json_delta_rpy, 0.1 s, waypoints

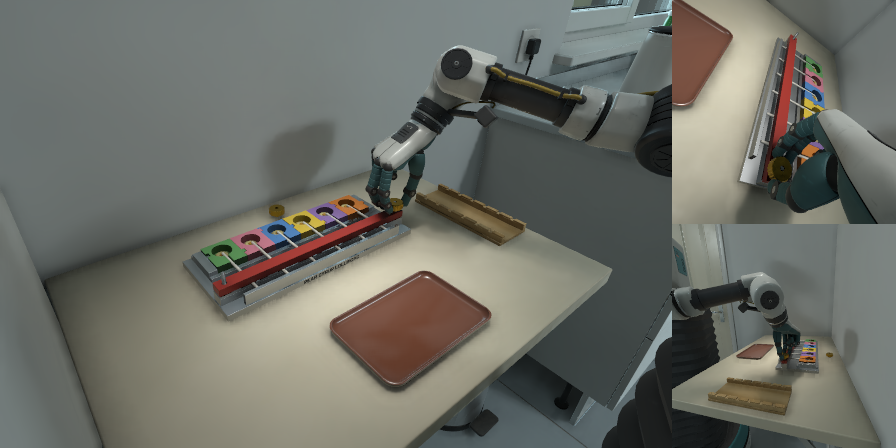R 474 -379 59, 0 0 -100, 69 73 -1, 23, tips 13 27 125, 24 65 126, 6 66 126, -10 40 62, -21 39 56. Base. Camera 339 281 425, 30 -80 -53, -93 -36 2

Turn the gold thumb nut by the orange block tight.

{"arm": {"position": {"x": 0.4, "y": 0.5, "z": 0.4}, "rotation": {"roll": 0.0, "pitch": -0.4, "yaw": -25.1}, "grip": 0.09, "thumb": {"thumb_x": 2.9, "thumb_y": 7.7, "thumb_z": -1.4}, "index": {"index_x": -0.7, "index_y": -3.4, "index_z": -0.7}, "middle": {"middle_x": -0.1, "middle_y": -3.2, "middle_z": -1.1}, "ring": {"ring_x": 0.0, "ring_y": 0.5, "ring_z": -1.7}, "little": {"little_x": 0.3, "little_y": 0.5, "little_z": -2.2}}, "base": {"forward": -0.1, "left": 0.1, "turn_left": 0.0}}
